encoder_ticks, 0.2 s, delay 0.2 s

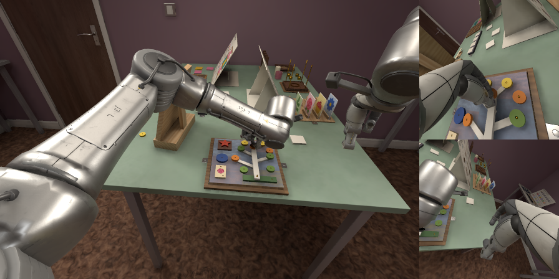R joints 126 57 -109 105 -93 64 -96, 603 -118 243, 0 0 -100, 98 -18 0, 24, tips 15 23 122, 17 79 124, 6 47 80, -11 43 71. L joints 94 34 -102 89 67 -83 127, 746 109 47, 0 0 -100, -68 -73 0, 0, tips 19 -44 122, 19 -58 123, 7 -47 80, -11 -43 71. Torso joints 614. Base. Head 23 37. Camera 135 33 527, 73 31 -61, 39 -92 0
3477,2696,803,3243,987,2775,952,24,15,23,122,17,79,124,6,47,80,-11,43,71,3119,2434,884,3062,2810,1105,3494,0,19,-44,122,19,-58,123,7,-47,80,-11,-43,71,614,0,0,2048,2307,2471

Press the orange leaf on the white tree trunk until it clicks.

3472,2693,802,3233,989,2773,945,24,15,23,122,17,78,124,6,47,79,-11,43,70,3097,2418,876,3041,2800,1118,3494,0,20,-53,119,21,-50,120,7,-48,74,-11,-43,66,613,0,0,2048,2306,2471
